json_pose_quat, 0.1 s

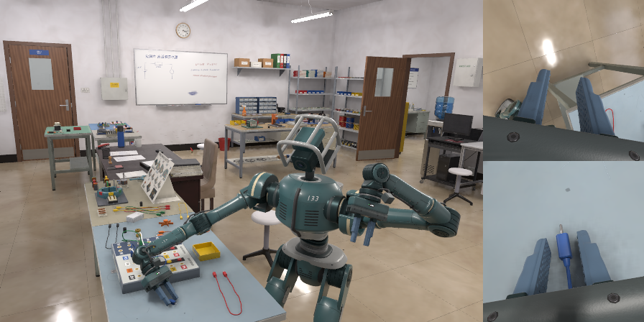R 563 -293 15, 0 77 -64, 100 1 0, 30. L 389 330 376, 44 0 -90, 50 -83 25, 30. Base. Camera 1411 595 846, -80 -55 -23, -57 82 2
{"right": {"position": [0.563, -0.293, 0.015], "rotation": [0.303, -0.637, -0.642, -0.301], "gripper": 0.030}, "left": {"position": [0.389, 0.330, 0.376], "rotation": [0.068, 0.932, 0.282, 0.216], "gripper": 0.030}, "base": [0.000, 0.000, 0.000]}

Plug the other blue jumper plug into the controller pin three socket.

{"right": {"position": [0.563, -0.294, 0.013], "gripper": 0.000}, "left": {"rotation": [0.067, 0.932, 0.282, 0.215]}}
